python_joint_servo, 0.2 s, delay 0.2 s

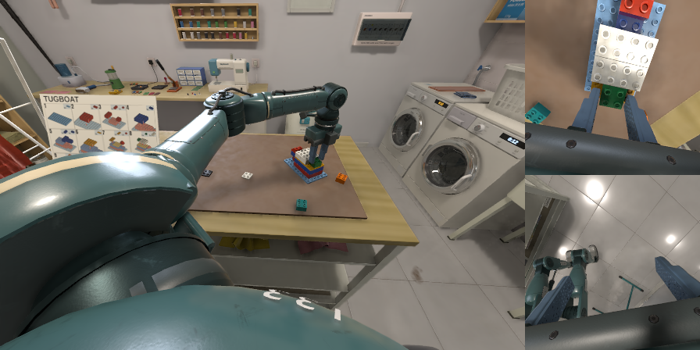R joints 28 104 -8 119 -68 102 -153, 301 -413 229, 0 0 -100, 0 -100 0, 110. L joints 89 37 -88 64 89 -92 99, 585 282 92, -1 0 -100, 95 -30 0, 34. Torso joints 400. Base. Head 45 41. Camera 89 59 456, 53 53 -66, 71 -71 0
right.servo_j([0.490, 1.821, -0.134, 2.083, -1.191, 1.772, -2.669])
right.gripper.move(0.110)
left.servo_j([1.560, 0.646, -1.535, 1.114, 1.554, -1.597, 1.733])
left.gripper.move(0.034)
torso.move(0.400)
base.move(0.000, 0.000, 0.000)
head.move(0.784, 0.719)

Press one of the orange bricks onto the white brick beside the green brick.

right.servo_j([0.494, 1.821, -0.136, 2.083, -1.190, 1.773, -2.669])
left.servo_j([1.608, 0.671, -1.564, 1.146, 1.591, -1.614, 1.741])
left.gripper.move(0.033)
